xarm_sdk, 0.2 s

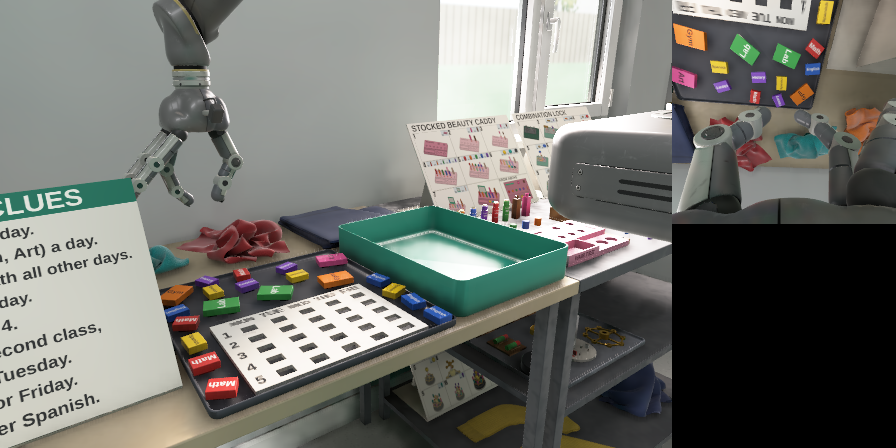R 711 301 210, 0 3 -100, 1 100 3, 31, tips 0 -30 176, 30 125 157, 0 24 178, -30 125 157. Base. Camera -83 562 387, 79 -54 -29, -57 -82 -3
arm.set_servo_cartesian([710.8, 301.4, 209.9, 178.1, -0.2, 179.3])
arm.set_gripper_position(172)
arm.move_thumb(0.0, -29.8, 175.7)
arm.move_index(30.3, 125.1, 156.6)
arm.move_middle(0.0, 24.4, 177.5)
arm.move_ring(-30.3, 125.1, 156.6)
base.move(0.0, 0.0, 0.0)

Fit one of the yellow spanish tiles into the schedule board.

arm.set_servo_cartesian([711.0, 300.6, 206.7, 178.0, -0.1, 179.4])
arm.set_gripper_position(174)
arm.move_thumb(0.0, -28.5, 175.8)
arm.move_index(30.3, 124.4, 157.3)
arm.move_middle(0.0, 26.2, 177.8)
arm.move_ring(-30.3, 124.4, 157.3)
base.move(-0.1, 0.0, 0.0)
